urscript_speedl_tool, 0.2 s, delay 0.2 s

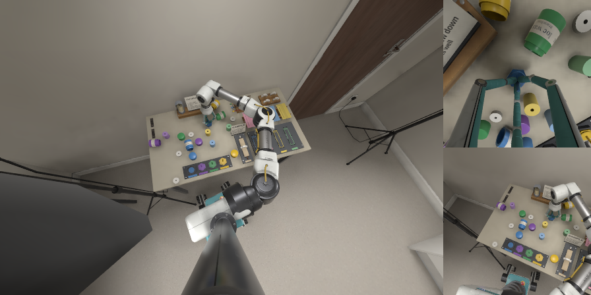R -102 974 581, -1 100 0, 52 0 -85, 3, tips 0 -6 199, 7 4 199, -8 4 199. Camera 1015, 0 93 36, 100 0 0

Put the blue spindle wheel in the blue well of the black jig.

speedl(in_tool([-0.156, 0.127, -0.122, -0.10, -0.11, -0.21]), a=5)
rq_move(255)
set_thumb([0.000, 0.000, 0.000])
set_index([0.000, 0.000, 0.000])
set_middle([0.000, 0.000, 0.000])
